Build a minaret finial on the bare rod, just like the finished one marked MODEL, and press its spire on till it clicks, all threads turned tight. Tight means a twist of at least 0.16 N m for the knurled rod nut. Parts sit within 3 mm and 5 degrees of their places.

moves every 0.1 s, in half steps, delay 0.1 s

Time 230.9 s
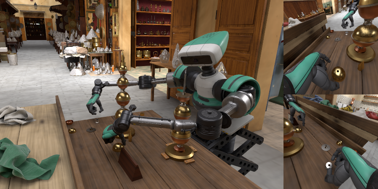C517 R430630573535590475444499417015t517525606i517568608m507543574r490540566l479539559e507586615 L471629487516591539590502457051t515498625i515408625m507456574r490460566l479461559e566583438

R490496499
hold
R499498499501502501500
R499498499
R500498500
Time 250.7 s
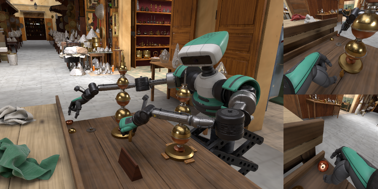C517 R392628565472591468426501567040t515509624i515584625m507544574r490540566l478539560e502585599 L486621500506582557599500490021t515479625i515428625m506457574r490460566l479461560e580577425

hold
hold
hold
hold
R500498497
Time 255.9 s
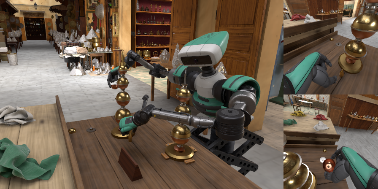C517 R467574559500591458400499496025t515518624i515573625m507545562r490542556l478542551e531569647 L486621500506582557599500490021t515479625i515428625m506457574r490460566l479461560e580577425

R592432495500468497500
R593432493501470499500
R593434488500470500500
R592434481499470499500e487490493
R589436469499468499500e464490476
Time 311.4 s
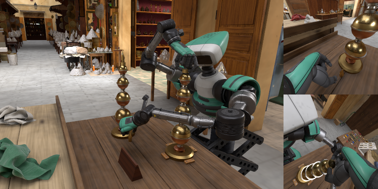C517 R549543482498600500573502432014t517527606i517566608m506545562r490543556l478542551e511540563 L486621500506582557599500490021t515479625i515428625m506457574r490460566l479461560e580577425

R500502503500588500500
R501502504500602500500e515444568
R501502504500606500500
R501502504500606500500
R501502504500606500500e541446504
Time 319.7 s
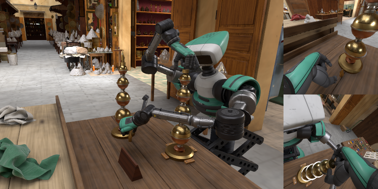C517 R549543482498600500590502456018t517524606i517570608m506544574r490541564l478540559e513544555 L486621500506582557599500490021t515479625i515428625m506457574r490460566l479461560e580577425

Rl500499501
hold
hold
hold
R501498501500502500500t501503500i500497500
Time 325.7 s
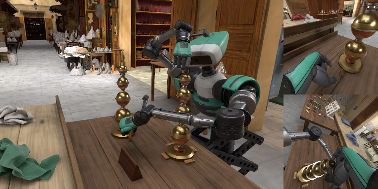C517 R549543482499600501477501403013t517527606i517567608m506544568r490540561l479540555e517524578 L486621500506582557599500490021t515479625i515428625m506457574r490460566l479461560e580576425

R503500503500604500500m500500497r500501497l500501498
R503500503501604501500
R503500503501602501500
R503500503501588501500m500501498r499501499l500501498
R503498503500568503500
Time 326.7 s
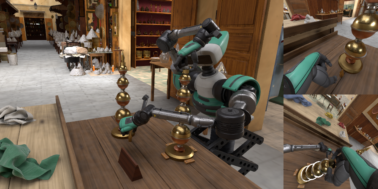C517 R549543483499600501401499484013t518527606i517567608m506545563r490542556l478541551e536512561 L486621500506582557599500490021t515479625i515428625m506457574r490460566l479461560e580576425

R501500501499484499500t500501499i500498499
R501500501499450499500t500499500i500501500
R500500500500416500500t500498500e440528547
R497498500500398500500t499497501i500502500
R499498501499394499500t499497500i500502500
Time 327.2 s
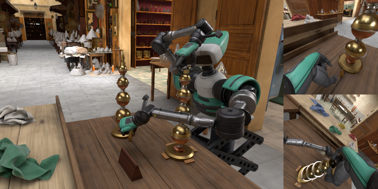C517 R549543483499600501418500443016t518526606i517568608m506545563r490542556l478541551e529515567 L486621500506582557599500490021t515479625i515428625m506457574r490460566l479461560e580576425

R500500500499394499500e430566529
R499500499500396500500
R500498497500396500500m500499504r500499504l501498502
R500500497499394499500m500498507l501498505
R500500497499394499500m500500506r500499503e476564465
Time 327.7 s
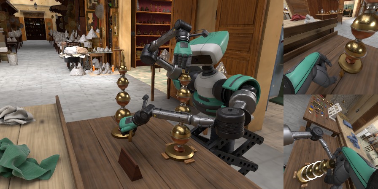C517 R549543482498600501502501400018t517523606i517570608m506544565r490542558l479540552e512532572 L486621500506582557599500490021t515479625i515428625m506457574r490460566l479461560e580576425

R500500500501396499500m500500506r500500502
R503500500501396499500m500500504r500500502l500500502
R503502497500396500500i500500499m500500504e516518440
R500500497500410500500r500500502l500500502e524490456
R501498499500432500500r500500502e525482466 Le500498500
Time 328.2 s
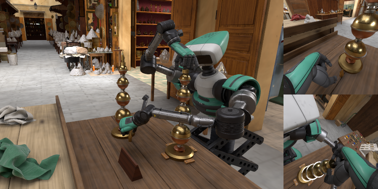C517 R550543482498600501583502444018t517523606i517570608m506543573r490541562l479539557e511545558 L486621500506582557599500490021t515479625i515428625m506457574r490460566l479461560e580576425

R504496501500462500500r500500502l500500502
Rr500500502
R499500501500498500500l500500502
hold
R500500500t500502500i500498500r500499501
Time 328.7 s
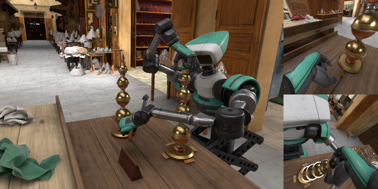C517 R550543482499600501594501466018t517523606i517570607m506544574r490541565l478539559e514542553 L486621500506582557599500490021t515479625i515428625m506457574r490460566l479461560e580576425

R501500499500504500500t500505500i500495500r500499501l501500500
R500500497500506500500
R499500499499512501500i500495500
R500500500499524501500t499499500i500499500
R499500501500554500500t500501499i501497498m500500499r500500499l500500499e481490551
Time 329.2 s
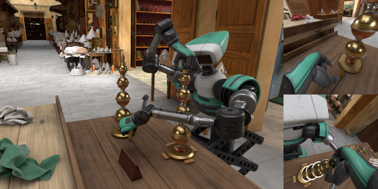C517 R550543482498600500591502459013t517527606i517566608m506544574r490540566l479539560e514543554 L486621500506582557599500490021t515479625i515428625m506457574r490460566l479461560e580576425

R499500501500584500500t501504498i501495497m500500497r500500497l500500497
R499498504500600500500t501505498i501495498
R500498503499604499500t501505498i501493498m500500497r500500497l501500497e502450578
R501498504499604499500m500500497r500500497l501501498
R501498504499602501500t500505499m500500497l501501498
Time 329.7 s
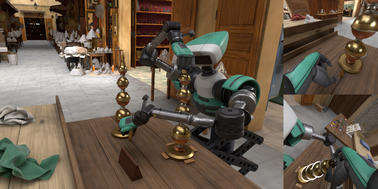C517 R549543482499600501533501406013t517527606i518566607m506544570r490540562l479539556e511535571 L486621500506582557599500490021t515479625i515428625m506457574r490460566l479461560e580576425

R503500503501602501500m500500497r500500497l500500498
R503500503500604500500e540450494
R503500503499604501500m500500497r500501497l500500498e534470463
R501500501500604503500e542468449
R503500500501604501500t501505498m500500497l500501498
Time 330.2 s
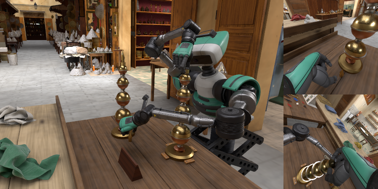C517 R549543483499600500443500418013t517527606i518566608m507544566r490541558l479540553e519522574 L486621500506582557599500490021t515479625i515428625m506457574r490460566l479461560e580576425

R504500501501602501500m500501498r499501498
R503500500501588501500
R503500500501568501500e555476461
R503500500501538501500m500501499r500502499l500501499
hold
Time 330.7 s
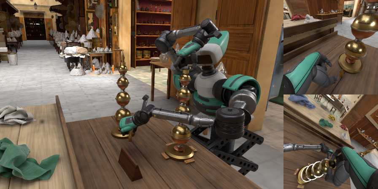C517 R549543483499600500402499481013t517527606i518566608m507545563r490542556l478541552e534513563 L486621500506582557599500490021t515479625i515428625m506457574r490460566l479461560e580576425

hold
R501498499501496499500t501504499i501495498
R503498497501486499500t500501499i500498499r500499500
R503498497500452500500t500499500i500501500
R501500499500414500500t500498500
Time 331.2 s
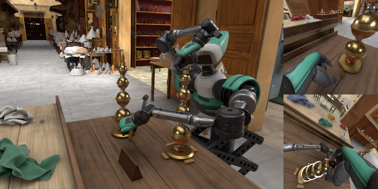C517 R549543483499600501403499475014t517527606i517567608m506545563r490543556l478542551e535513562 L486621500506582557599500490021t515479625i515428625m506457574r490460566l479461560e580576425

R497500500500398500500t500497500i500502500e427544549
R499498501500396500500t499497500
R500498500500394500500t499498500i500502500
R499498499499394499500m500499503r500499502l500499501e439570516
R499500499499394499500m500499506r500499506l501497503
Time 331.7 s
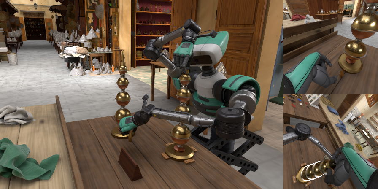C517 R549543482498600501464500407019t516523606i517570608m506545563r490542556l478542551e517525571 L486620500506582557600500490021t515479625i515428625m506457574r490460566l479461560e580576425

R500500500499394499500r500499505l500499504
R501500499501396499500m500500506l501499503
R500500497501396499500m500500505r500500502l501500505
R501500499500394500500m500499505r500500502e505542435
R501500499500396500500r500500502l500500504e518512445
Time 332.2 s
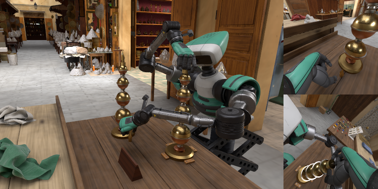C517 R549543482498600500565502424019t516523606i517570608m506544573r490541562l479539558e509545561 L486621500506582557599500490021t515479625i515428625m506457574r490460566l479461560e580576425

R501500499500412500500r500500502e524488459
R503498500499432499500r500500502e525482466 Le500498500
R503498500500462500500r500500502
R500500500500486500500
Rr500499501
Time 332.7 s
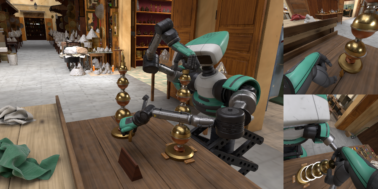C517 R550543482498600500594501465018t516523606i517570608m506543574r490541565l478539560e514543553 L486621500506582557599500490021t515479625i515428625m506457574r490460566l479461560e580576425

hold
Rt501503500i500497500
R501502501501504501500t501505500i500494500
R500502503503506500500
R499500501503512500500t500499500i501494500
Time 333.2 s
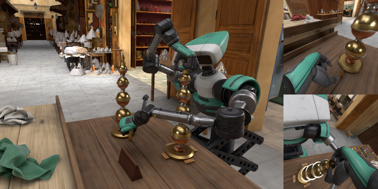C517 R550543482498600500593502464014t517526607i517566608m506543574r490540566l478539560e514543553 L486621500506582557599500490021t515479625i515428625m506457574r490460566l479461560e580576425

R500500500500522500500t500500499i501498498
R499500501499554501500t500503498i501496497m500500498r500500498l500500498e481488551
R497500503500586500500t501506498i501495497m500500497r500500497l501500497
R499498504500602500500m500500497r500500497
R500498503500604500500m500500497r500500497l501501497e501452579
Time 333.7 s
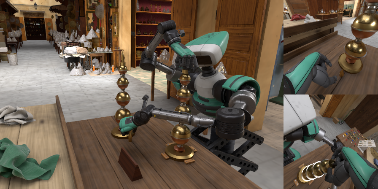C517 R549543482498600502559502419013t517527606i518566608m506543571r490540563l479539557e510539566 L486621500506582557599500490021t515479625i515428625m506457574r490460566l479461560e580576425

R501498504499604501500m500500497r500500497
R501498504499604501500m500500497r500500497l500500498
R501500504497604500500m500500497r500500497l500500498
R501500504500604500500e542446502
R503500503500604500500m500500497r500501498l500501498e542458471
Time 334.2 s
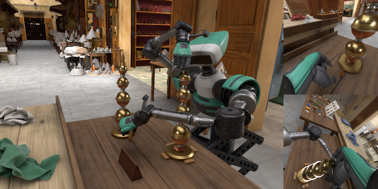C517 R549544482500600501477501403012t517528606i518566608m507543567r490540559l479540554e516525577 L486621500506582557599500490021t515479625i515428625m506457574r490460566l479461560e580576425

R503500503501604501500
R503500503500604503500
R504500501500602503500m500501498r499501498l500501498
R504498501501586501500
R503498500501566501500e556476463
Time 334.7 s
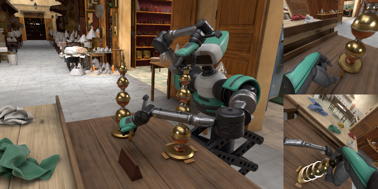C517 R549543483500600500405500467013t517528606i518566608m507544563r490541556l478542551e534512566 L486621500506582557599500490021t515479625i515428625m506457574r490460566l479461560e580576425

R501498501501538501500m500501499r500502499
R501498501500514500500
R501498501500502500500
hold
Rt500502499i500495498
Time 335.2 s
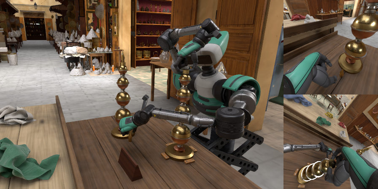C517 R549543483499600500401499484013t518528606i518566608m507545563r490543555l478542551e538510563 L486621500506582557599500490021t515479625i515428625m506457574r490460566l479461560e580576425

R503498500500496500500t500501500i500498500
R503498500500484503500t500499500i500501500
R500498500499450501500t500498500
R500498500500416500500t500497500i500502499
R499500501500398500500i500502499e424544549
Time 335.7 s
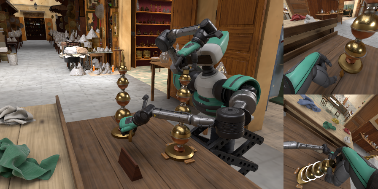C517 R549543483499600501413499451017t518526606i518569608m507545563r490543555l478542551e531513568 L486620500506582557599500490021t515479625i515428625m506457574r490460566l479461560e580576425

R499500499500394500500t499498500
R499498499499394499500i500501500m500500501r500499501l500500501e428564530
R499498499499396499500m500499505r500498504l500499504
R500500500499396499500m500498507l501497504
R499500499499394499500i499500500m500498508r500499507l500499504
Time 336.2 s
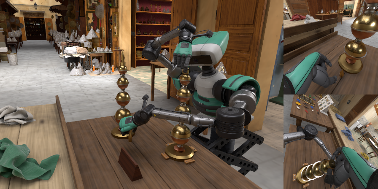C517 R550543482498600500492500400018t517524606i518570608m507544567r490541559l478540554e513531574 L486621500506582557599500490021t515479625i515428625m506457574r490460566l479461560e580576425

R500500497501394499500m500500506r500499505e471568463
R500500497501394499500m500500504r500500504l500500502
R503500497500394500500r500500502
R501500499499398499500m500500501r500500502l501500502e513532429
R501500499500412500500e522502446
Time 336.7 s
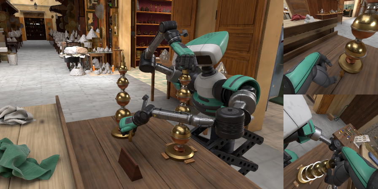C517 R550543482499600500578501437018t517524606i517570608m506543573r490540565l478540557e510545559 L486621500506582557599500490021t515479625i515428625m506457574r490460566l479461560e580576425

R503500500500432500500m500500501l500500502
R503500500500462500500
hold
R499500501501498501500
Rl501499501
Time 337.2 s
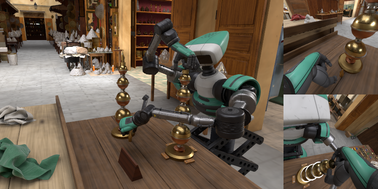C517 R550543482499600500594501465018t517524606i517570608m506543574r490540566l478540559e514544553 L486621500506582557599500490021t515479625i515428625m506457574r490460566l479461560e580576425

hold
Rt500503500i500497500
R501498499500502500500t501505500i501495500
R501498499500506500500i501495500
R501500499500512500500t500499500i500499500e493496513
R501500501500524500500t500501499i500498499m500500499r500500499l500500499 Le500508500
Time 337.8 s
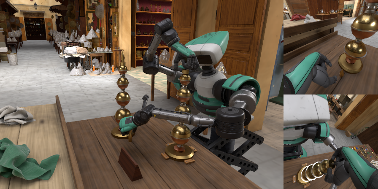C517 R550543482499600500593501463014t517526607i517567608m506543574r490540566l479539560e514544553 L486621500506582557599500490021t515479625i515428625m506457574r490460566l479461560e580576425

R501500501500554500500t500504498i500496498m500500497r500500497l500500497
R500498503500584500500t501506498i501495498l501500497e478478571
R500498503500600500500m500500497r500500497
R501498504500604500500t501507498i501494498m500500497r500500497l501501497
R503498503500604500500m500500497e516440566
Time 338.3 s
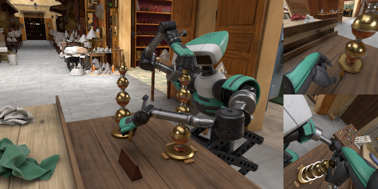C517 R549543482499600501550501414013t517527606i518566607m507543571r490540562l479539557e510537570 L486621500506582557599500490021t515479625i515428625m506457574r490460566l479461560e580577425

R503498503499602501500m500500497r500500497l500500498
R503498503499602501500m500500497r500500497l500500498
R503500503500604500500t502506498m500500497l500500498e542444500
R504500501501604501500e541458470
R504500501501604501500m500500497r500501498l500501499
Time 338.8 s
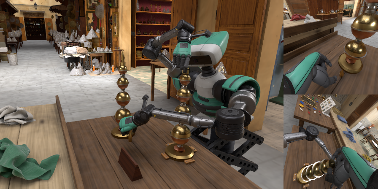C517 R549543482500600500459500409012t516528606i517566608m507543566r490540558l479540553e520522574 L486620500506582557599500490021t515479625i515428625m506457574r490460566l479461560e580577425

R504500501501604501500
R506498500501602501500
R506498500501588501500m500501499r499501499l500501499
R504498499501566501500
R503498500503538503500e537486477
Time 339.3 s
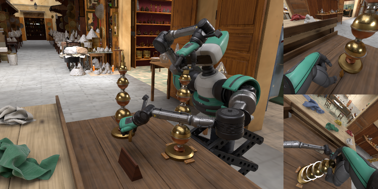C517 R549543483500600500405500467012t517528606i517566608m507544563r490541557l478541552e533513565 L486621500506582557599500490021t515479625i515428625m506457574r490460566l479461560e580577425

Rm500501500r500502499
hold
R503498500500500500500
hold
hold
R501500499500496500500t501504499i501495498
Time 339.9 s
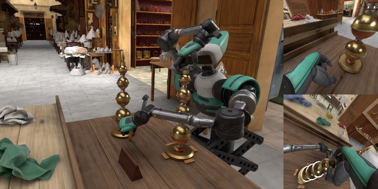C517 R549543483499600500401499484013t517528606i517566608m507545563r490543556l478541551e537511562 L486621500506582557599500490021t515479625i515428625m506457574r490460566l479461560e580577425

R503500497500484500500t500501499i500498499
R501500499500450500500t500499500i500501500
R500500497501414499500t500498500i500501500
R499500499500398500500t500497500i500501500e425544547
R500498500500396500500t499497501i500502500
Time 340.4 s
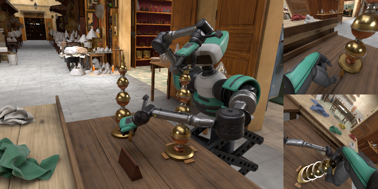C517 R550543482499600501418500443016t517526606i517568608m507545563r490543556l478541551e530515567 L486621500506582557599500490021t515479625i515428625m506457574r490460566l479461560e580577425

R499498501500394500500t499498500
R497498500499394499500m500499502r500499501l500499501e437572516
R499500499499394499500m500499505r500499502l501498503
R501500499499394499500m500498507r500498506l501498505
R501500499500394500500t501500500i500500499m500499507r500499504l500499503
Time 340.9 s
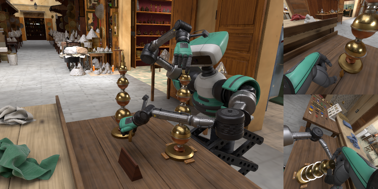C517 R550543482498600500502500400018t516524606i517570608m507544566r490542557l478540553e513532573 L486621500506582557599500490021t515479625i515428625m506457574r490460566l479461560e580577425

R500500497500396500500m500500506r500497504l500500502e490554445
R501500499501396499500r500499505l500500502
R501500499501396499500e516520438
R501500499500410500500e522500449
R501498499500432500500l501500502e525482466 Le500498500
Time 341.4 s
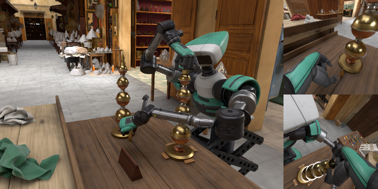C517 R550543482499600500583501444018t517523606i517570607m507544574r490540565l478539557e511545558 L486621500506582557599500490021t515479625i515428625m506457574r490460566l479461560e580577425

R503498500500462500500m500500501r500500501
R501500501
Rl500500501
R499500501500500500500
hold
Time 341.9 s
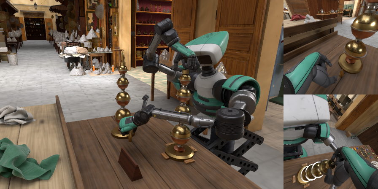C517 R550543482499600500594501465018t517523606i517570607m507544574r490540566l479539559e514542553 L486621500506582557599500490021t515479625i515428625m506457574r490460566l479461560e580576425

hold
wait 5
R499500501500502500500t500505500i500495500
R500500503501506501500
R500500503501512501500
R501498501500522500500t500498500i500499500e492492523
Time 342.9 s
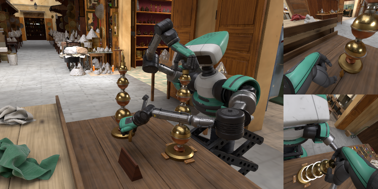C517 R550543482498600501592502461014t517527607i517567608m507544574r490540566l479539559e514542554 L486621500506582557599500490021t515479625i515428625m506457574r490460566l479461560e580576425

R500500500500554500500t500501499i500497499m500500499r500500499l500500499
R499500501500586500500t501504498i501495498m500500497r500500497l500500497
R499498504499600501500t501505498i501495498l501500497e488464584
R499498504499602501500i501495498m500500497r500500497
R501498504499604499500t501505498i501493497m500500497r500500497l501501498e519438569
